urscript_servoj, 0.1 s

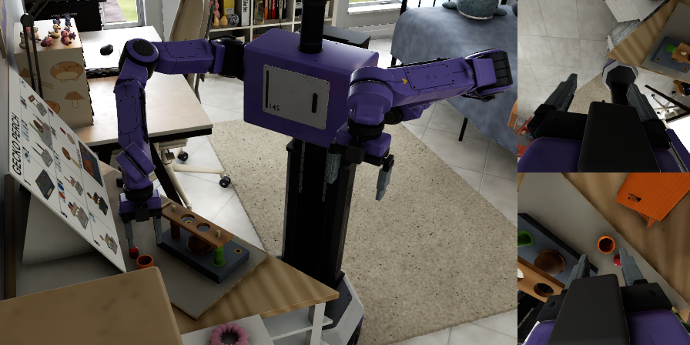R joints 107 29 56 79 -50 -71 16, 630 -154 102, 8 10 -99, 72 -69 -1, 56. L joints 158 52 39 100 -15 -116 69, 492 310 366, -3 0 -100, -1 -100 0, 94. Torso joints 755. Base. Camera 1389 582 1006, -72 -40 -56, -51 86 3
servoj([1.8636, 0.5022, 0.9817, 1.3815, -0.8748, -1.2397, 0.2757]) # right
rq_move(102) # right
servoj([2.7584, 0.9113, 0.6881, 1.7458, -0.2665, -2.0170, 1.2096]) # left
rq_move(0) # left
set_torso([0.755])
set_base([0.000, 0.000, 0.0000])

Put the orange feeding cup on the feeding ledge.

servoj([1.8084, 0.4822, 0.9535, 1.3424, -0.9175, -1.1582, 0.2623]) # right
servoj([2.7600, 0.9131, 0.6872, 1.7478, -0.2664, -2.0178, 1.2106]) # left
